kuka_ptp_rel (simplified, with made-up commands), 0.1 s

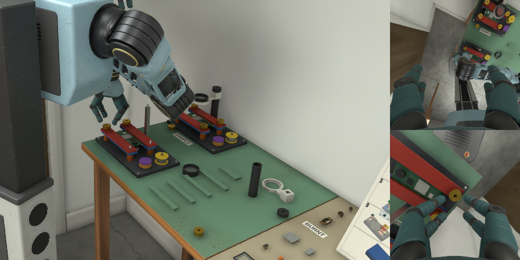R joints 41 3 -71 92 -139 102 150, 354 66 84, 0 0 -100, -27 96 0, 31, tips 18 -24 131, 19 23 131, -19 23 131, -19 -23 131. L joints 128 36 -97 104 -57 97 -22, 397 109 438, 0 0 -100, 0 -100 0, 112, tips 19 66 131, 19 -66 131, -19 -66 131, -19 66 131. Torso joints 755. Base. Camera -737 -825 759, 79 42 -45, 50 -86 8

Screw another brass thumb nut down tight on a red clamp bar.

R: PTP_REL {A1 2.30, A2 3.10, A3 -0.49, A4 3.77, A5 3.57, A6 0.74, A7 -3.13}
R: GRIP(32.9)
R: SET_thumb({thumb_x 0.0, thumb_y 1.1, thumb_z 0.0})
